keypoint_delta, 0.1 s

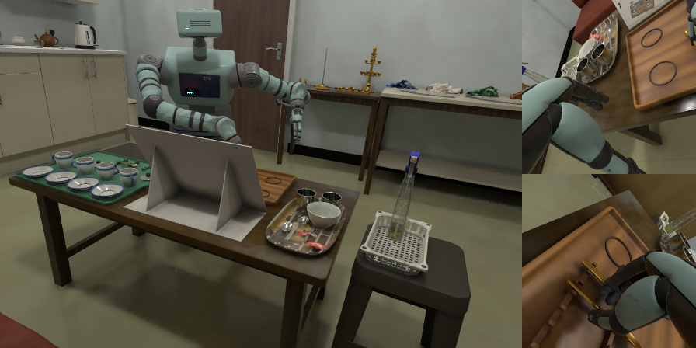R -36 468 1240, 0 100 0, 93 0 -36, 16, tips 13 25 104, 18 53 105, 4 54 105. L 165 332 1351, 0 100 0, -11 0 99, 81, tips 13 11 103, 18 -89 104, 3 -89 105. Base. Camera 497, 2 36 93, 100 -6 0

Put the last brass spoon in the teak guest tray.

R502500499496500502504500499t500501500i500500500m500500500 L500500500500500500500500500t500499500i500501500m500500500 B500500500
